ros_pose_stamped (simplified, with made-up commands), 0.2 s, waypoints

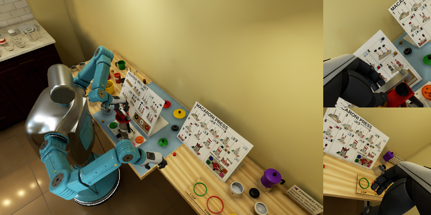R 598 -350 324, 0 0 -100, 99 17 0, 36, tips 15 21 125, 24 72 126, 7 73 125. L 397 35 268, 6 -1 -100, -75 -66 -4, 11, tips 15 -34 124, 24 -59 126, 6 -60 125. Base. Camera 634 -768 1199, 0 67 -75, 100 0 0
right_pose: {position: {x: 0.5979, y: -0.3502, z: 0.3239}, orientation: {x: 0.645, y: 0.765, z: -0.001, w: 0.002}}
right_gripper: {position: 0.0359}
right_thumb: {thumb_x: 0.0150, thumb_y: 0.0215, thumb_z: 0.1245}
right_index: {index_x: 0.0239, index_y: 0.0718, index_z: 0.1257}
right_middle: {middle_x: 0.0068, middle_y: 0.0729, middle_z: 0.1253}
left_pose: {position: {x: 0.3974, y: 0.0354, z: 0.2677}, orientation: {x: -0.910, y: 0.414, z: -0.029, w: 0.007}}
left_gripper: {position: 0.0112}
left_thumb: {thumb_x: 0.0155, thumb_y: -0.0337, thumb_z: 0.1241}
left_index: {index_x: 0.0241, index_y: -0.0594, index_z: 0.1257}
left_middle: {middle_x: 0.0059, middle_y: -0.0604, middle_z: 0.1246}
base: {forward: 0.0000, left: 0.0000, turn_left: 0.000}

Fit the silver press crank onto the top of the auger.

right_pose: {position: {x: 0.5978, y: -0.3501, z: 0.3240}, orientation: {x: 0.645, y: 0.765, z: -0.001, w: 0.002}}
right_gripper: {position: 0.0361}
right_thumb: {thumb_x: 0.0151, thumb_y: 0.0219, thumb_z: 0.1245}
right_index: {index_x: 0.0239, index_y: 0.0713, index_z: 0.1257}
left_pose: {position: {x: 0.3974, y: 0.0354, z: 0.2617}, orientation: {x: -0.910, y: 0.413, z: -0.028, w: 0.006}}
left_gripper: {position: 0.0000}
left_thumb: {thumb_x: 0.0178, thumb_y: -0.0476, thumb_z: 0.1194}
left_index: {index_x: 0.0224, index_y: -0.0504, index_z: 0.1227}
left_middle: {middle_x: 0.0062, middle_y: -0.0549, middle_z: 0.1222}
